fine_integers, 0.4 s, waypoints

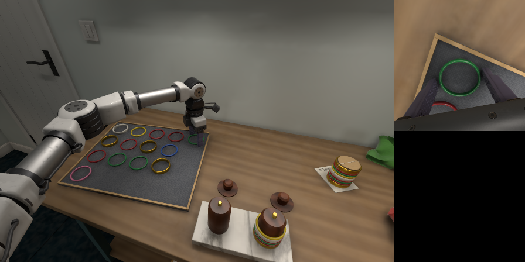R 880 -101 21, 1 0 -100, -72 -69 0, 76. Base. Camera 285 -335 538, 75 29 -60, 34 -94 -2
88029,-10124,2140,-28882,12324,-79,7646,0,0,0

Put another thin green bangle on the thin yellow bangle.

87811,-10317,3458,-28888,12323,-76,6026,2,-1,-1
